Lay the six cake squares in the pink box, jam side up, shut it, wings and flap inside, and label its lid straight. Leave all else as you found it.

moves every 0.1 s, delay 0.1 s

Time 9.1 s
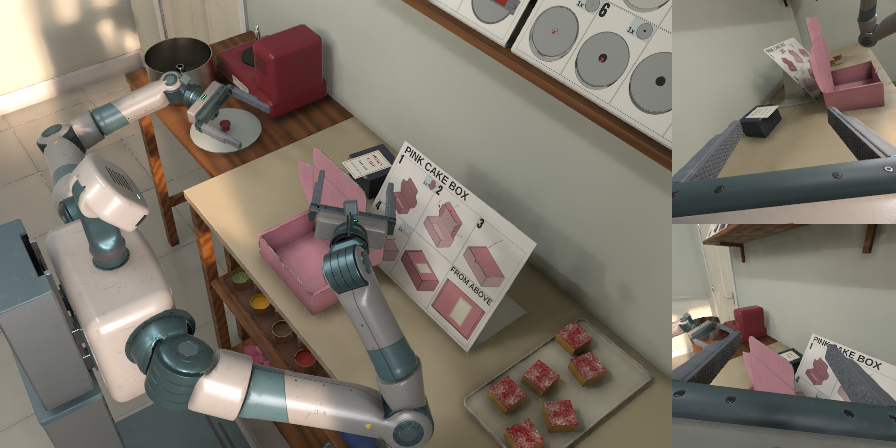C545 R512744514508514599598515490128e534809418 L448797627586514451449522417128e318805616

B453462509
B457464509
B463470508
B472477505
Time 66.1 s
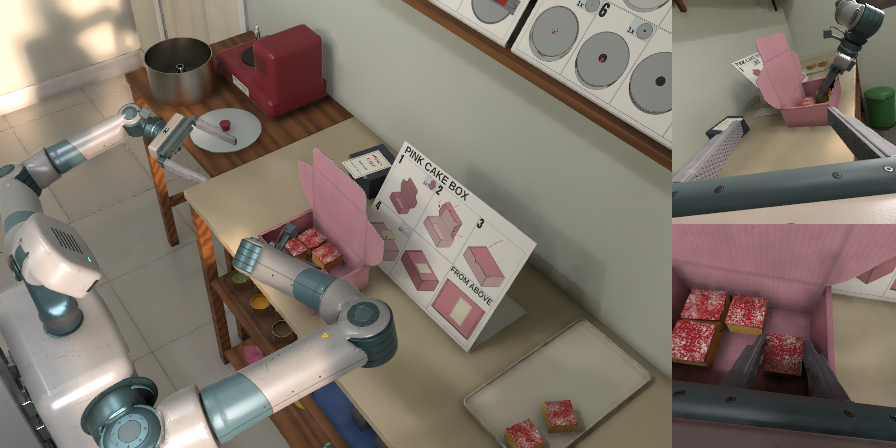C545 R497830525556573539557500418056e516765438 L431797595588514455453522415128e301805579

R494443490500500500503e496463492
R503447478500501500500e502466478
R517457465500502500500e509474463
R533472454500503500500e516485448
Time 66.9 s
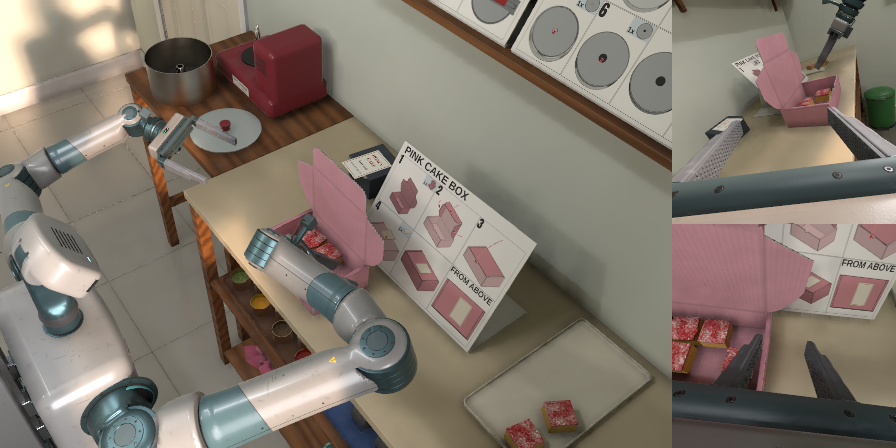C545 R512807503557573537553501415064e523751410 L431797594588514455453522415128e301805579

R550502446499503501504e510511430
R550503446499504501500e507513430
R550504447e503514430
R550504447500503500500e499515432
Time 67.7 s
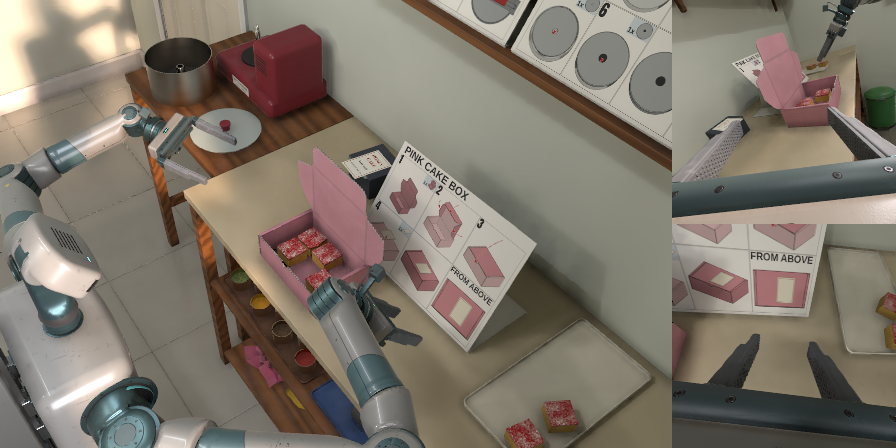C545 R545810470559574532548500412072e524760365 L431797594588514455453522415128e301805579

R550506447500504500500e485514445
R550506448e484515450
R550506448500503500500e483513454
R550506447500503500500
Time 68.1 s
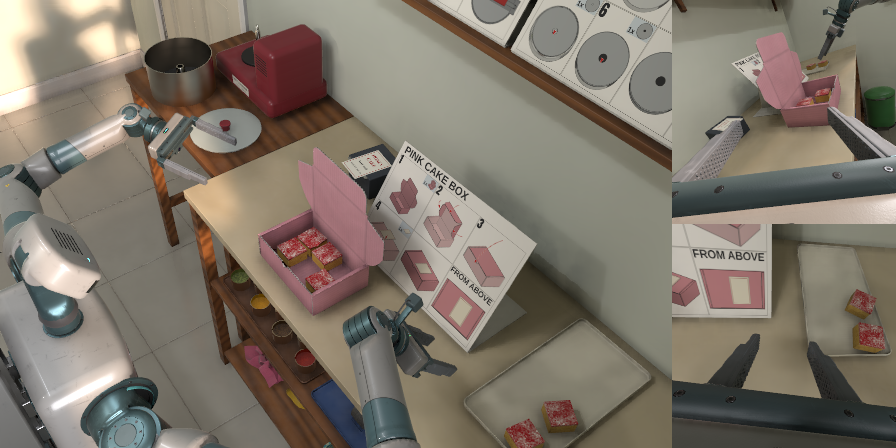C545 R561812453559575530545501411072e519765348 L431797594588514455453522415128e301805579

R549507447500503499500
R549506447500503499500
R549507448500503499500
R548506449500503500500
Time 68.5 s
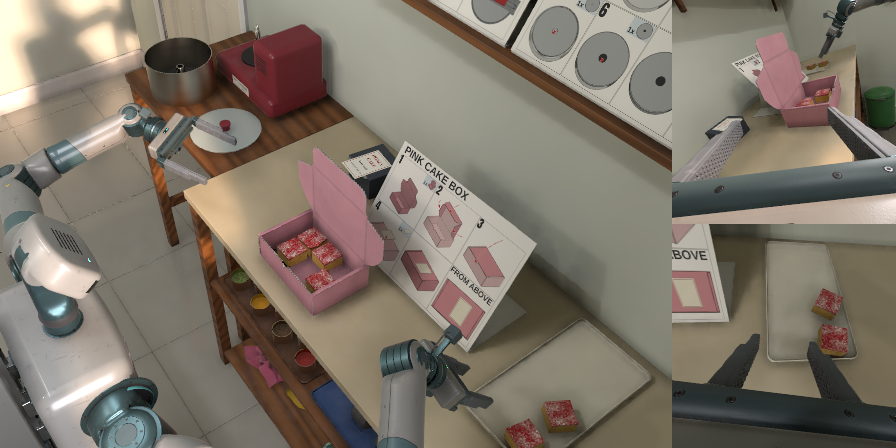C545 R575815438560574529542500409072e514768338 L431797594588514455453522415128e301805579

R546506452500503500500e488506480
R539505459
R531503467500502499500
R518502480
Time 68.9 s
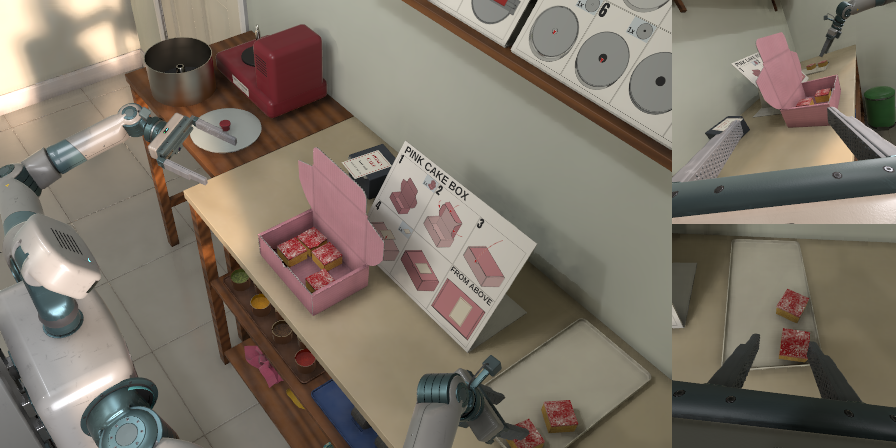C545 R589817424561575527540501408072e510771330 L431797594588514455453522415128e301805579

R509500489
R503499496500501500500
hold
hold
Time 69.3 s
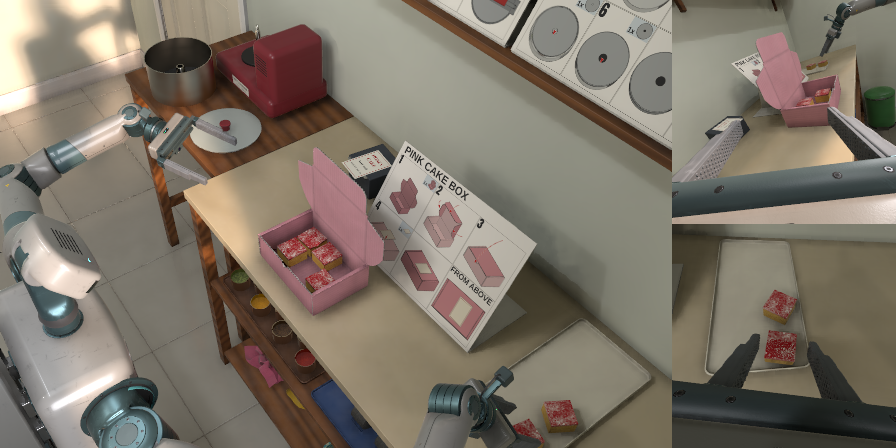C545 R593817420561575526539500408072e509771329 L431797594588514455453522415128e301805579

hold
hold
hold
R498499501
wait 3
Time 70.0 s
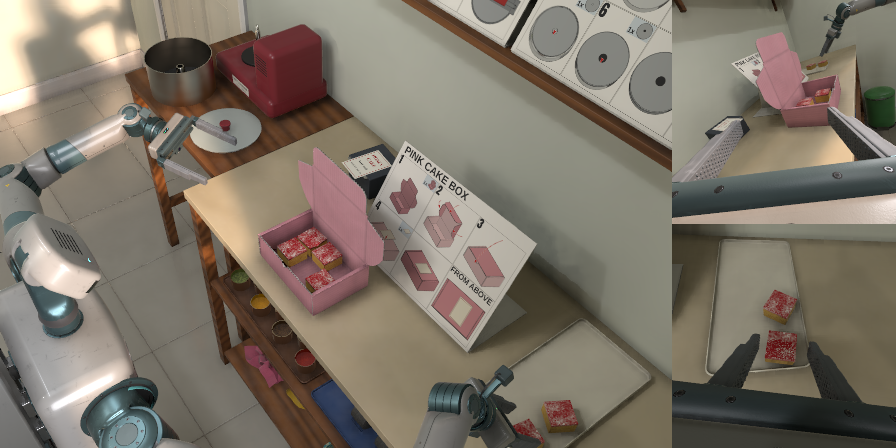C545 R593817420561575526539500408072e509771329 L431797594588514455453522415128e301805579

hold
R505511502
R510522504500499500500
R514531506
R515531506
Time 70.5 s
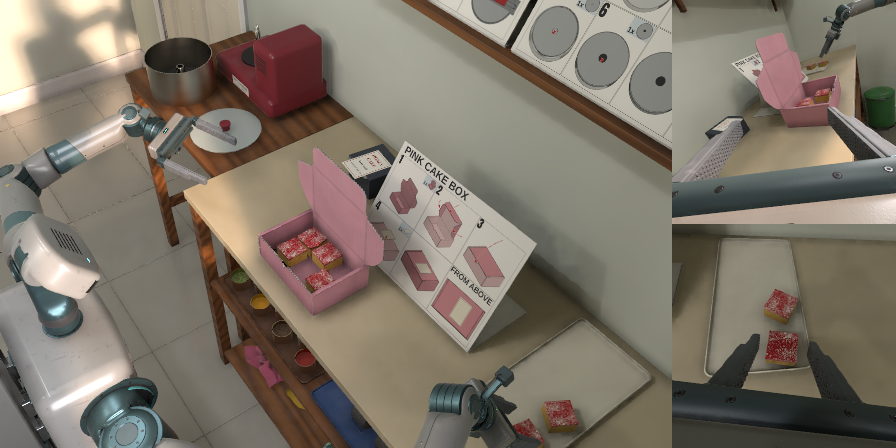C545 R594820421561575526539500408072e510772330 L430797594588514455453522415128e301805579

R513529506
R511524505
R507516503
hold
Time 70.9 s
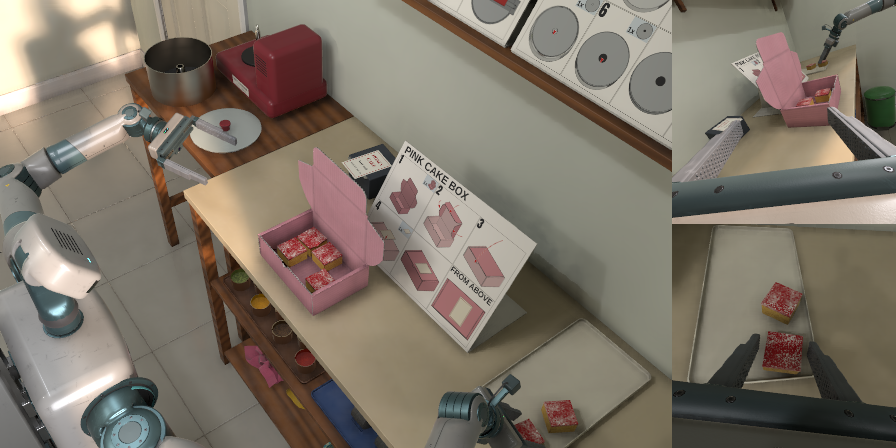C545 R599830423561575526540500408072e512775333 L431797594588514455453522415128e301805579

hold
hold
hold
R500499500500500500477
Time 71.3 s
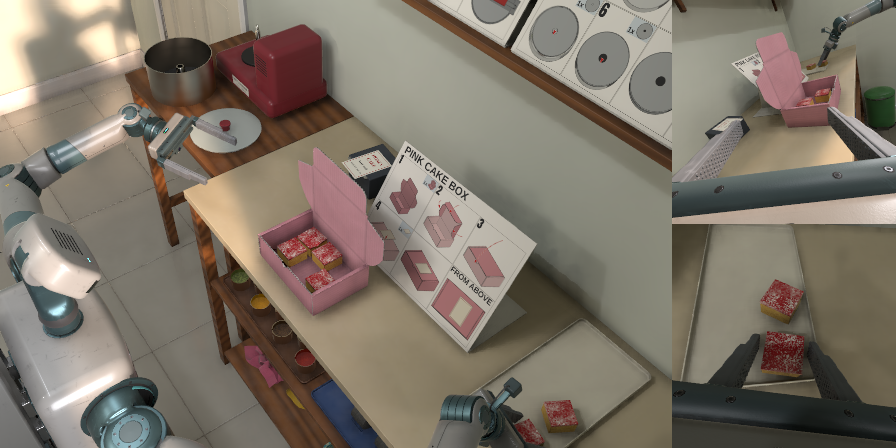C545 R600832423561575526539500408072e513775334 L431797594588514455453522415128e301805579

hold
hold
R499499499500500500497
hold
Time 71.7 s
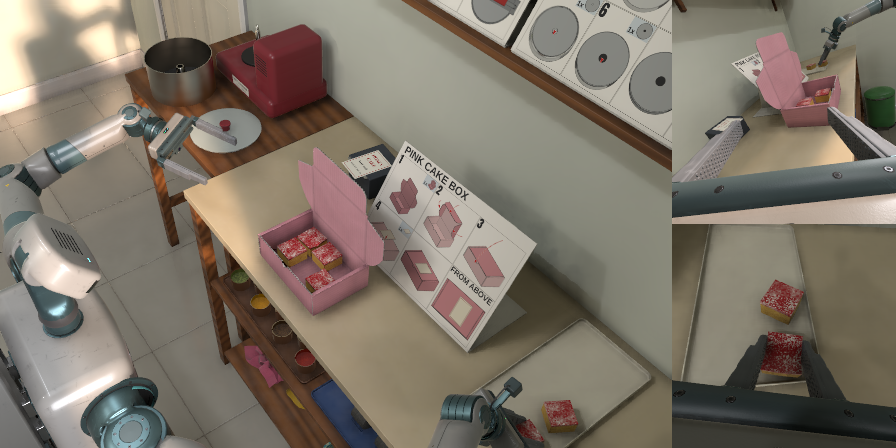C545 R600832424561575526539500408047e513775334 L431797594588514455453522415128e301805579

hold
R498483500e500491501
R495468503500499500500
R485458515
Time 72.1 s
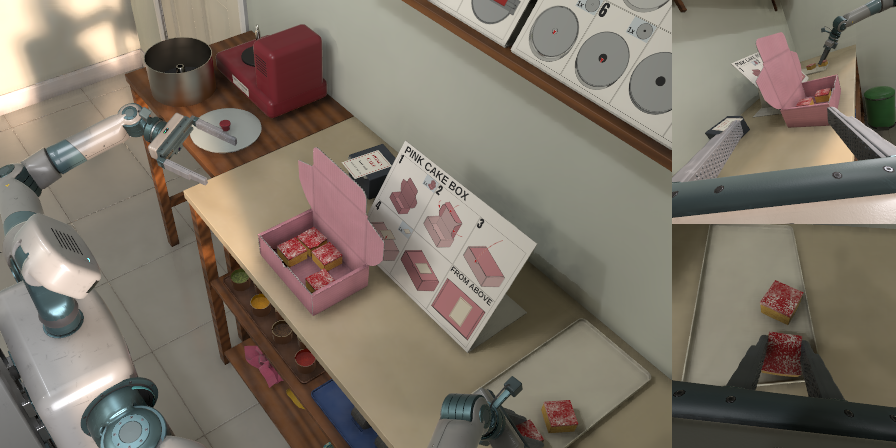C545 R600830423561575526539500408047e513775334 L431797594588514455453522415128e301805579

R472459528500498500500
R460467540500497500500
R453475546500497500500
R450481549500497500500e512487525
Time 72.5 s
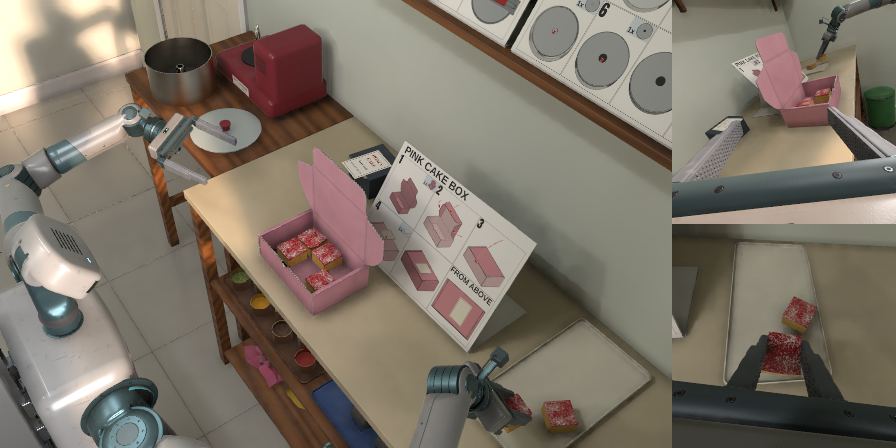C545 R591818433560575528542500409047e514770336 L431797594588514455453522415128e301805579

R448484551500497500500e514486531
R448488551500497500500e514485533
R447489552500497500500
R447491552500497500500
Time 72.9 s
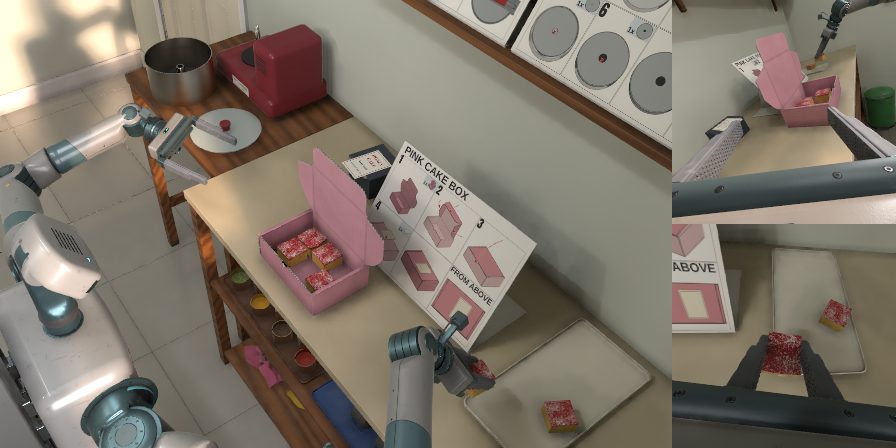C545 R574813449560574530545500410047e518766344 L431797594588514455453522415128e301805579

R447492552500497500500
R447493552500497500500e514485551
R447494552500497500500
R447493552
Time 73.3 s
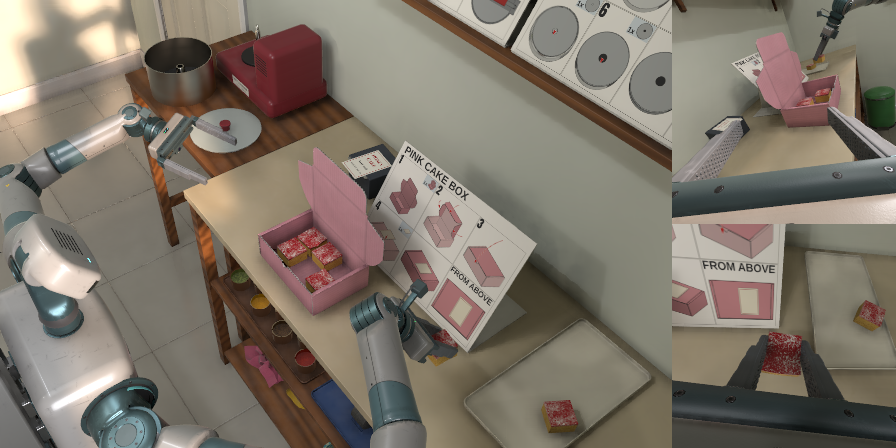C545 R558811467559574531547500412047e522763358 L431797594588514455453522415128e301805579

R447494552500497500500
R447495552e506485565
R447496552500497501500
R447496552500497501500
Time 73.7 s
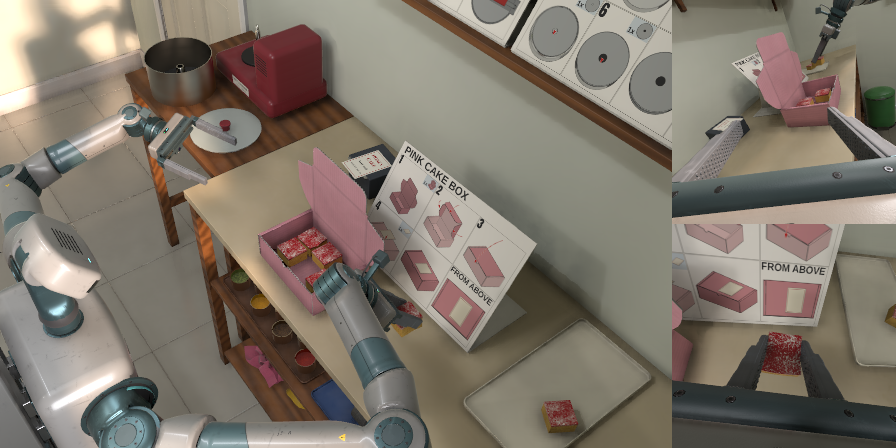C545 R541809484558574533550499413047e526758378 L431797594588514455453522415128e301805579

R447496552500497500500
R447497552501497500500e492490571
R447497552501497500500e488490571
R446498551e485491570
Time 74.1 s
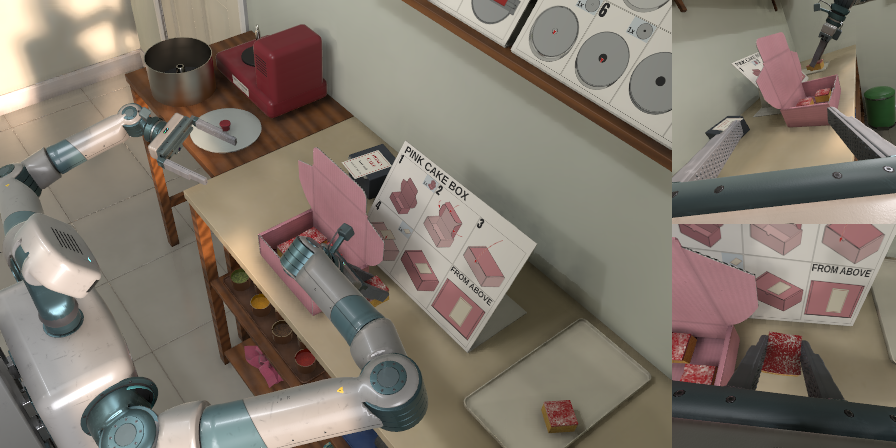C545 R524808502557575535552500415047e525754400 L431797595588514455453522415128e301805579

R446499551500497500500e481493570
R447500552500497500500e477495570
R447501552500497500500e474499569
R448501550501497500500e472501565
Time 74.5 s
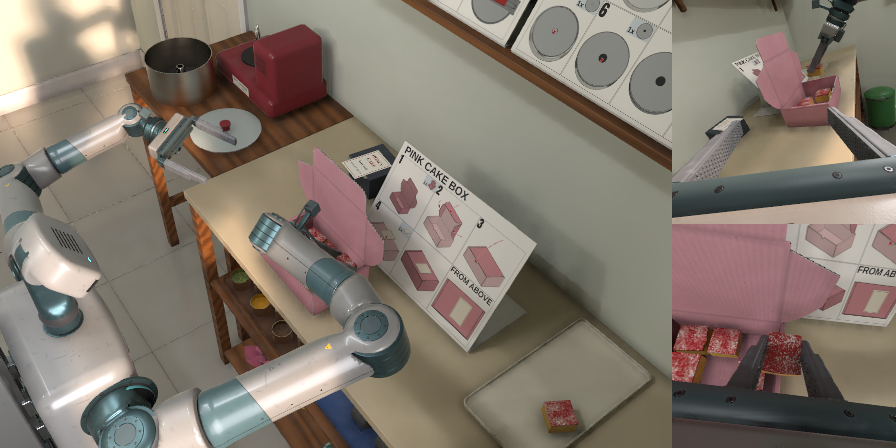C545 R507808519556575536555499416047e519751423 L431797595588514455453522415128e301805579

R450502547e471500559
R458502540501498500500
R466501531500498500500
R479501519
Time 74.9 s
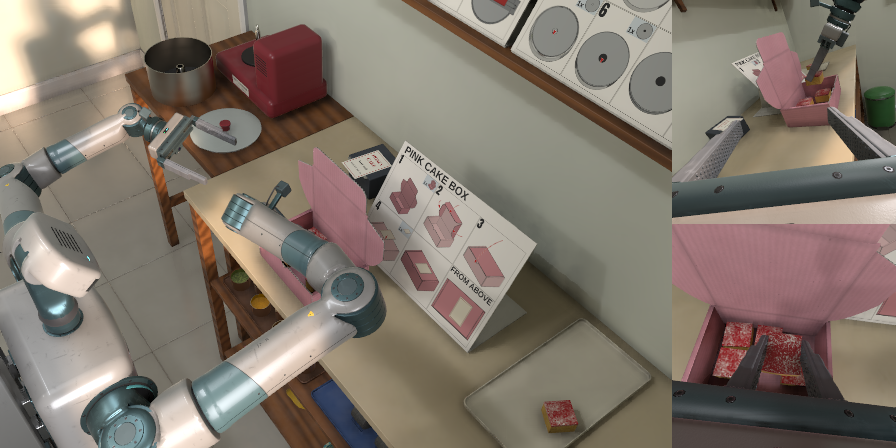C545 R491809534555575537556500417047e510750443 L430797595588514455453522415128e301805579

R489500509
hold
hold
hold
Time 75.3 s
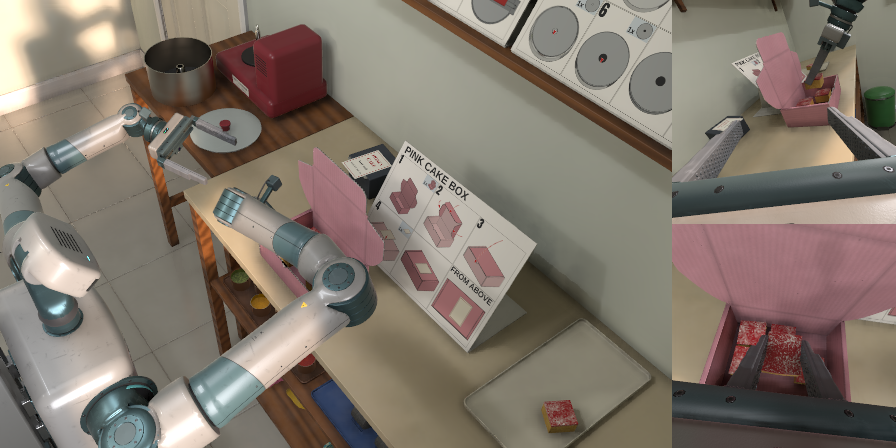C545 R488810538555575538557499418047e507751449 L431797594588514455453522415128e301805579

hold
hold
hold
R501498497
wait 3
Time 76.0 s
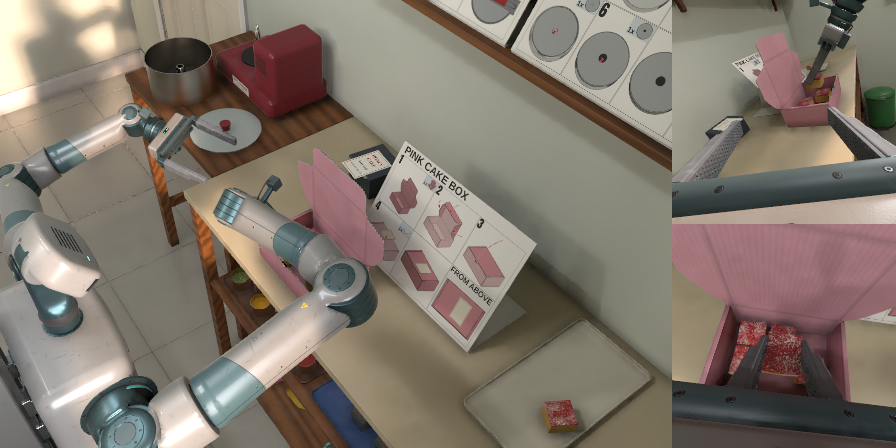C545 R488809538555575538557499418047e507751448 L431797595588514455453522415128e301805579

hold
R499512499501500500500
R499525499
R499536499
R500538499
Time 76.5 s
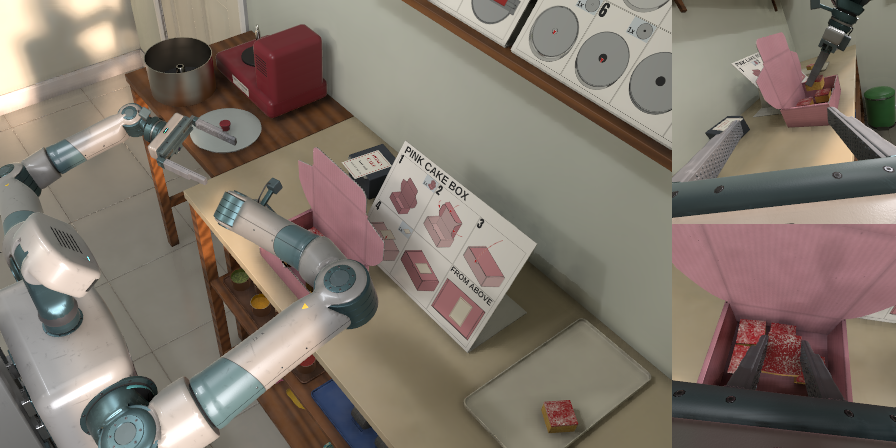C545 R488812538555575538557500418047e507753449 L430797594588514455453522415128e301805579

R500537499
R499535499
R499530499
R499525499e500515504
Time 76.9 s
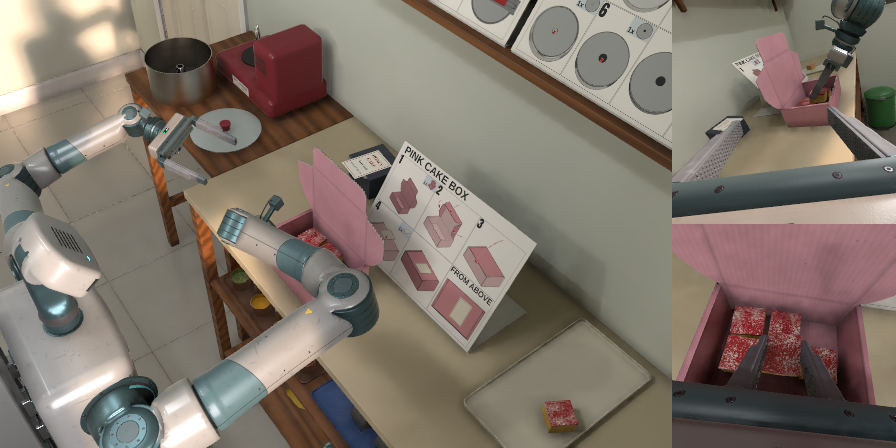C545 R488825538555574538557500418047e508761451 L431797595588514455453522415128e301805579

R500516498
R500508498500500500509
hold
hold
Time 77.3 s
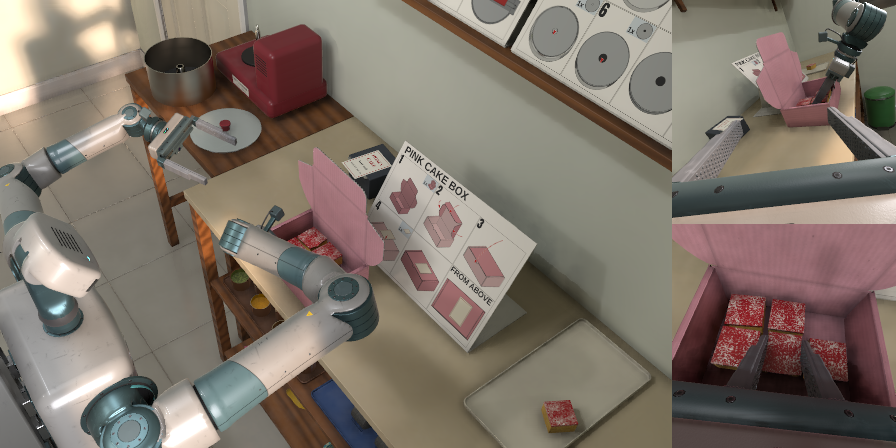C545 R488832538555574538557500418047e508765451 L431797595588514455453522415128e301805579

hold
hold
hold
hold
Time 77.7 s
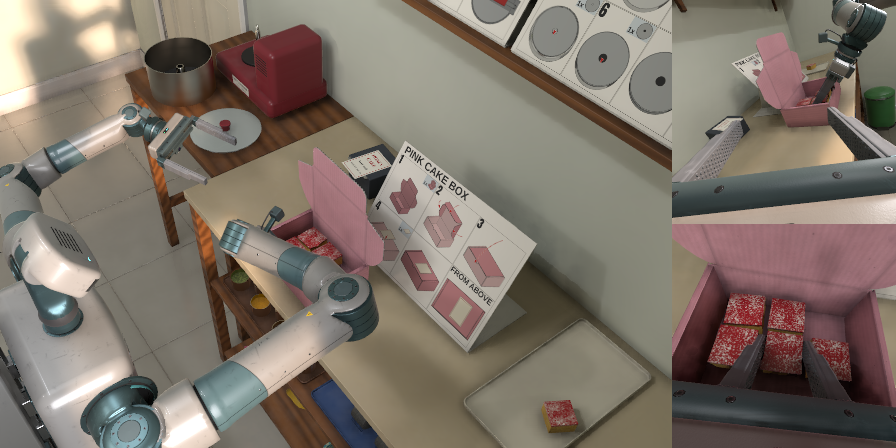C545 R488832538555575538557500418056e508765451 L431797595588514455453522415128e301805579

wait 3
R500483500
R499467499
R495452496
R490446492
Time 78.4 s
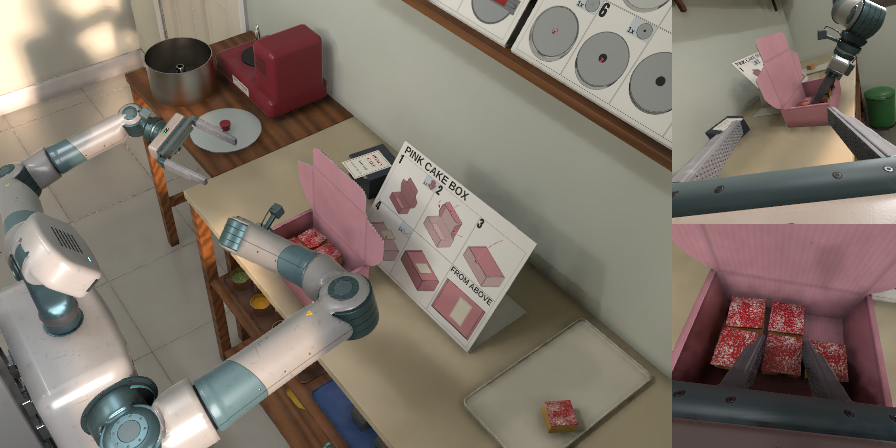C545 R488828538555574538557500418056e508762451 L431797595588514455453522415128e301805579

R484445488e493464496
R481448485e492464496
R481456486
R484466488
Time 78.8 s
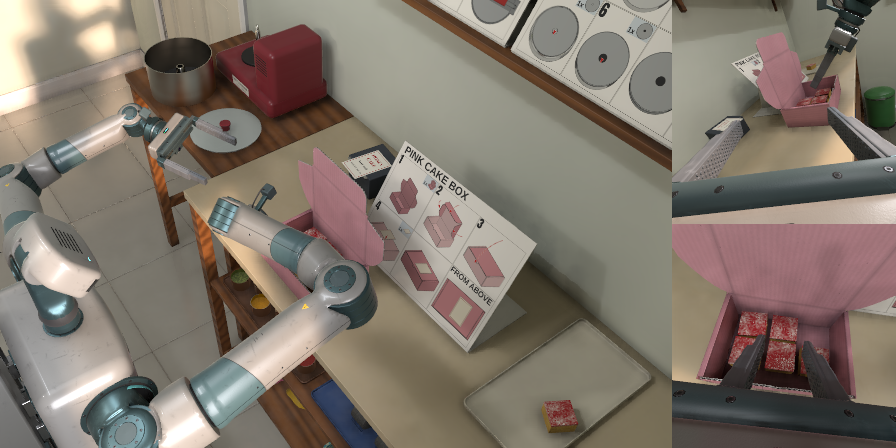C545 R484811535555574539557500418056e507751449 L431797594588514455453522415128e301805579

R490479492
R495489495
hold
hold
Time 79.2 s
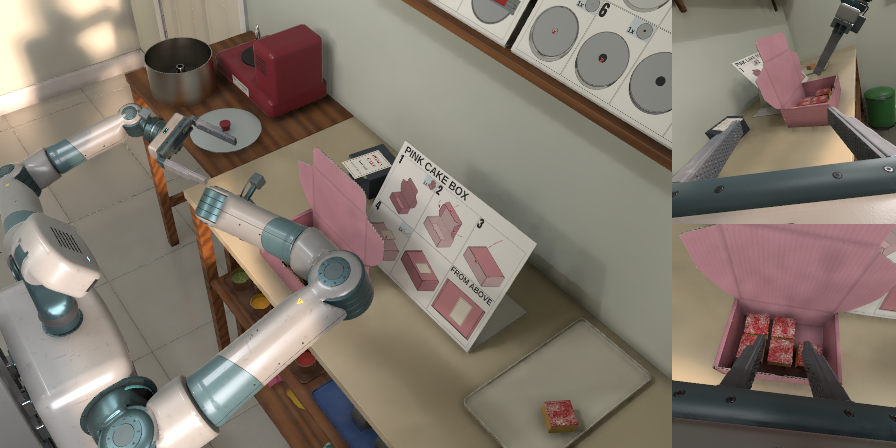C545 R480803532555574538557500418056e505745449 L430797594588514455453522415128e301805579

hold
R514500488501502500500
R530502477501503499503
R545505465501505499500
R553506459501506499500
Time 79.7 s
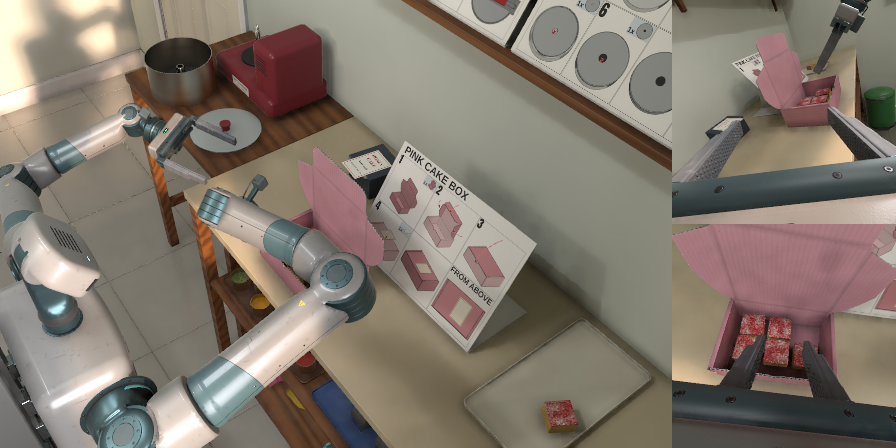C545 R483803530555574538556500417059e507746445 L430797595588514455453522415128e301805579

R556506457501507498500e527507451
R557505457501507498504e525507448
R556506456501507498500e523508447
R557506455501507498500e521510445
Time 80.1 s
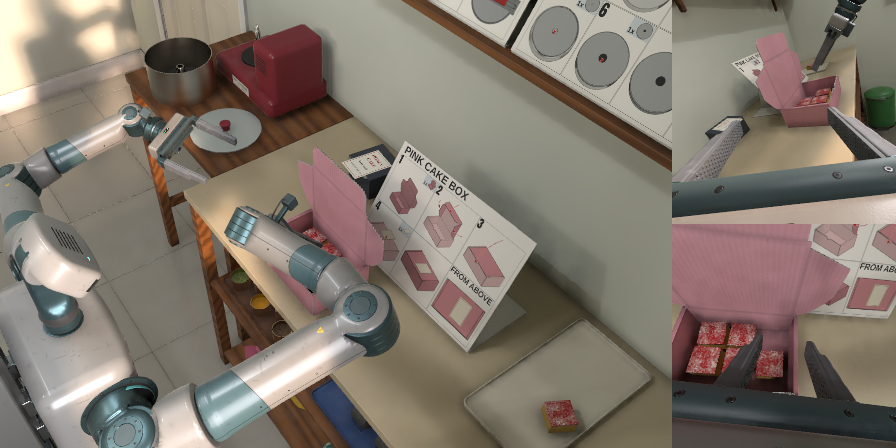C545 R503805515560573534550500413063e518749425 L431797594588514455453522415128e301805579

R557506455501507498500e519512445
R557506455501507498504e516512445
R557506456500507498500e513512447
R557506456501507498500e510512446
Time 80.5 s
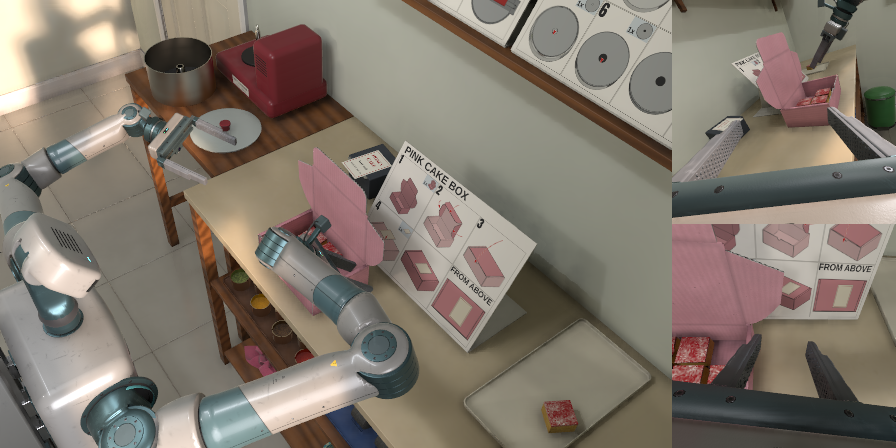C545 R521807501564571531543501410067e524752406 L431797594588514455453522415128e301805579

R557506456501507498500e508514447
R557506455501507498504e506514446
R557506455501507498500e503513450
R557506455500507497500e501512453
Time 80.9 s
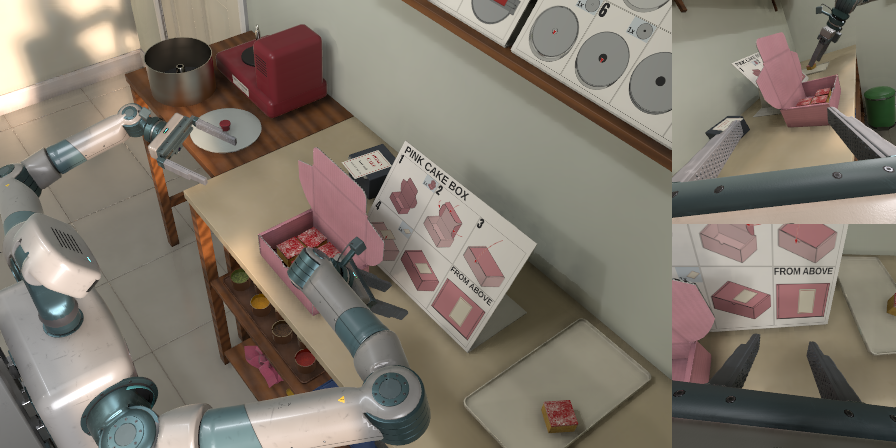C545 R540810487567570526536501407071e526757389 L431797594588514455453522415128e301805579

R557506456501507497500e499512455
R557506455501507498503
R557506455501507498500
R557506455501507498500
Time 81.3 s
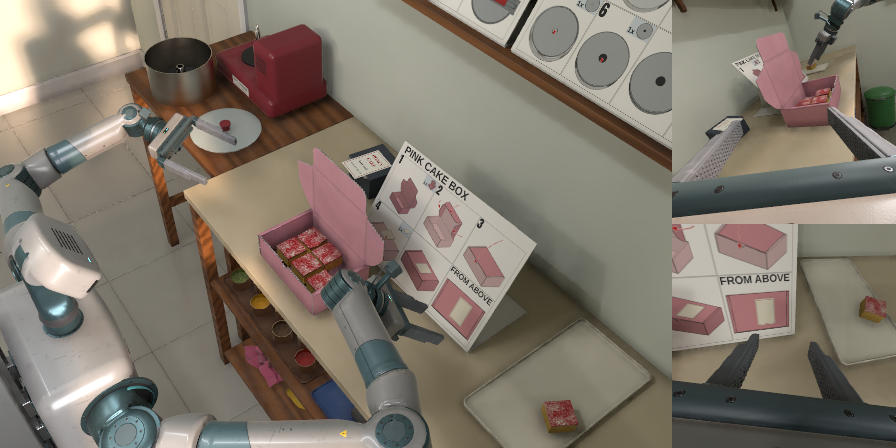C545 R556812475570568522529500404074e526759377 L431797595588514455453522415128e301805579

R556506455500507497500e495511465
R556506455500507497500e494509467
R556505455500507497500e494509471
R557506455501507498500e494510473
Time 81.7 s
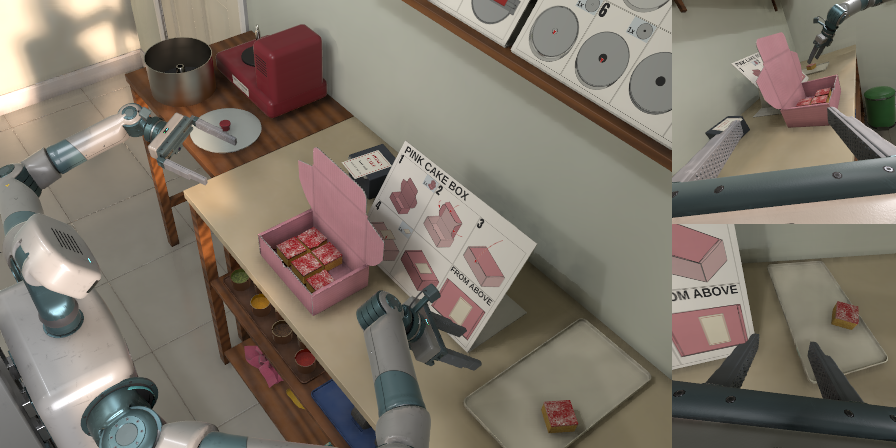C545 R577814459574566516521500402074e524764362 L431797594588514455453522415128e301805579

R557506455501507498500e495511478
R556506456501507498500e495510480
R554506457500506497500e496509485
R551505459500506497500e497507489
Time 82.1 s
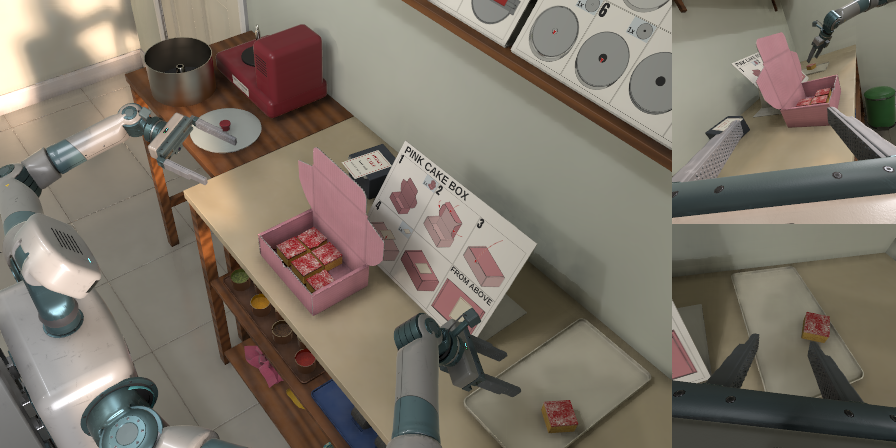C545 R593816447575565511514501401074e522766357 L431797594588514455453522415128e301805579

R543504466500505498500
R533502473500504498500
R520501483
R510500491
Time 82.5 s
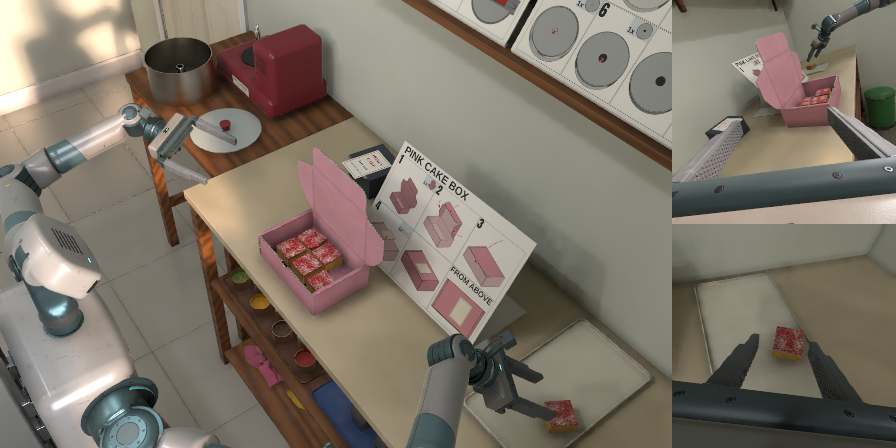C545 R609818434577563506508500400074e521769353 L431797594588514455453522415128e301805579

hold
hold
hold
hold
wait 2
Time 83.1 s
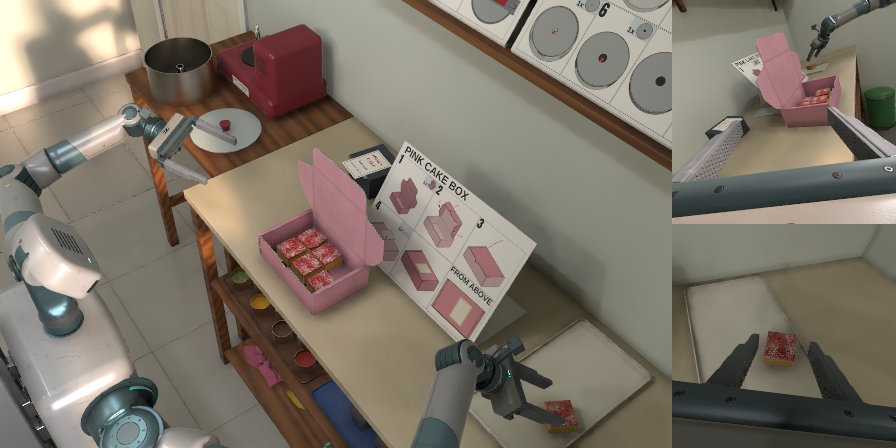C545 R611818433578562506508500400074e521769353 L431797594588514455453522415128e301805579

R498500500
hold
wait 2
R506509501
R513518502501501500500
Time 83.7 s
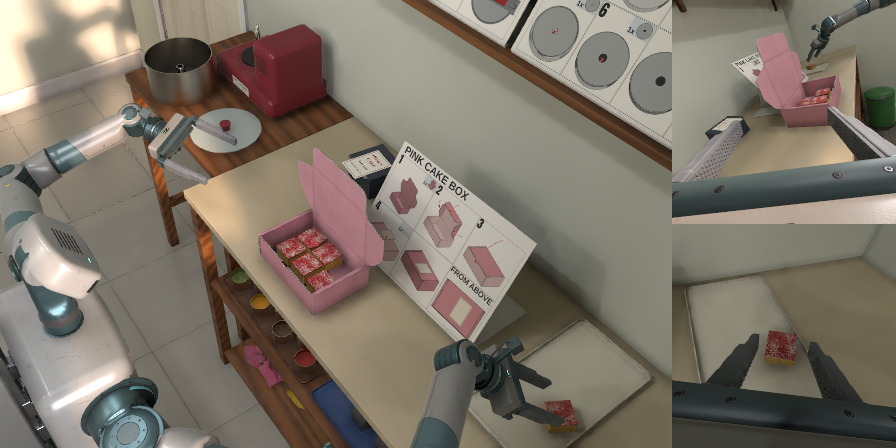C545 R611818433578562506508500400074e521769353 L431797594588514455453522415128e301805579

R518526503
R519527502
R517526501
R514522501
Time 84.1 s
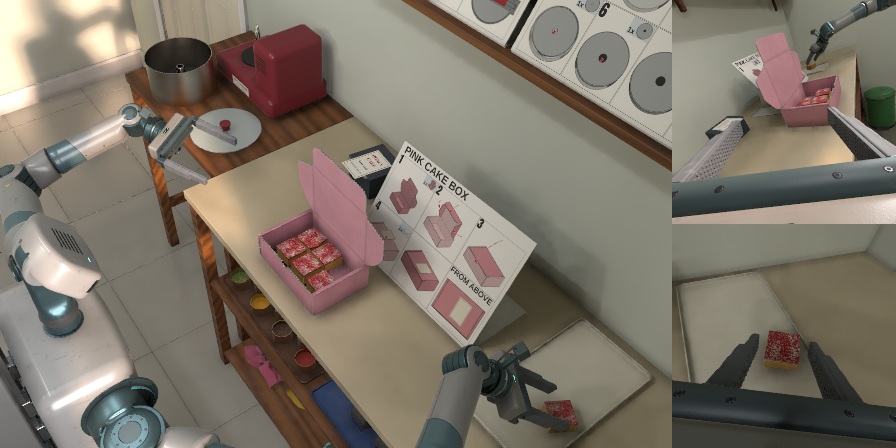C545 R616826434578563506507500400074e523772356 L431797594588514455453522415128e301805579

R509514500
hold
hold
hold
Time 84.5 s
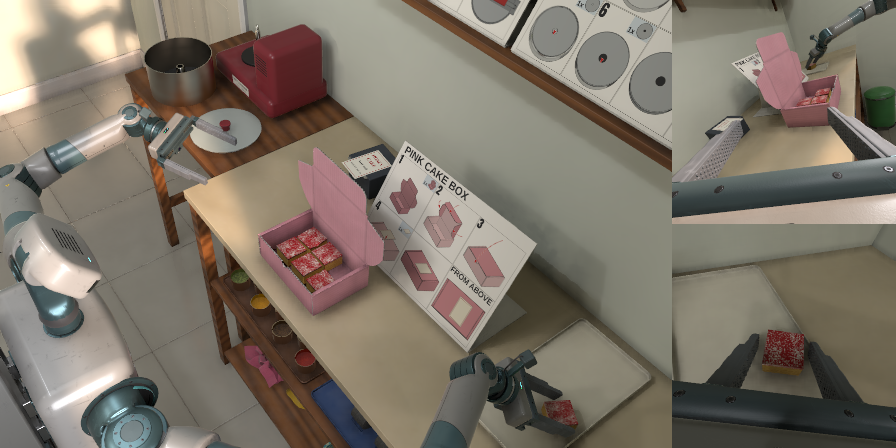C545 R619831435578563506507501400074e524775359 L431797594588514455453522415128e301805579

R500499499500500500475
hold
hold
R499499500500500500497
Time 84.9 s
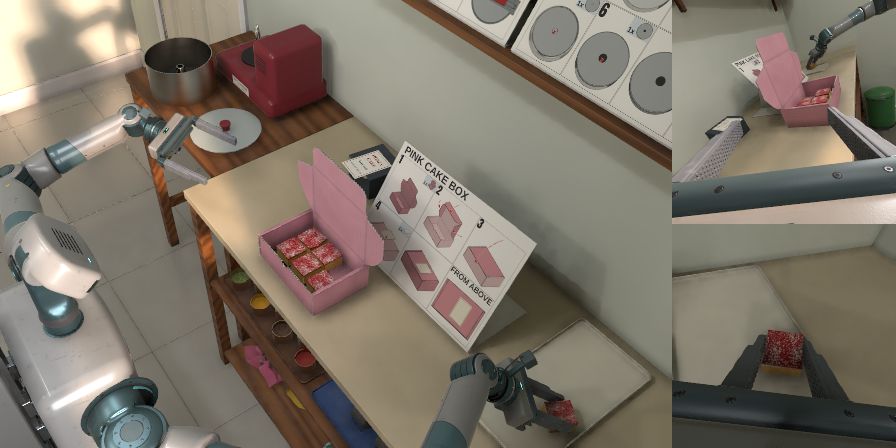C545 R620831435578562506507500400050e524775359 L431797594588514455453522415128e301805579

hold
hold
hold
hold
R498484500500499500500e500490501
